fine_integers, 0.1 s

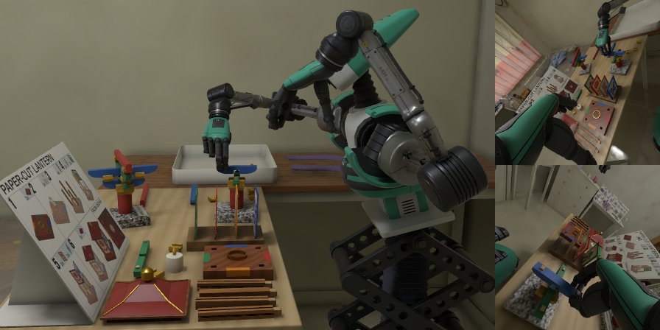R 493 -61 155, 1 0 -100, 2 100 0, 11, tips 15 33 124, 23 59 125, 6 59 125, -10 38 59, -21 40 54. L 298 369 335, 0 -1 -100, -86 50 0, 96, tips 15 12 123, 21 -106 124, 4 -106 125, -13 -107 122, -28 -104 102. Base. Camera 392 1473 498, 2 -98 -22, -100 -2 0
49326,-6088,15464,319,31308,-46,1064,1514,3338,12407,2310,5903,12531,614,5901,12544,-965,3808,5894,-2134,4019,5365,29765,36884,33492,15667,-27208,92,9600,1508,1202,12308,2107,-10568,12423,400,-10621,12530,-1251,-10690,12154,-2811,-10438,10221,0,0,0

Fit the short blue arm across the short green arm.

49359,-6153,15227,184,31216,220,0,1699,5207,11742,2156,4889,12159,558,4929,12131,-982,3807,5928,-2095,4025,5372,29758,36881,33494,15667,-27208,91,9600,1508,1202,12308,2107,-10566,12423,400,-10620,12530,-1251,-10691,12154,-2811,-10437,10222,13,0,0
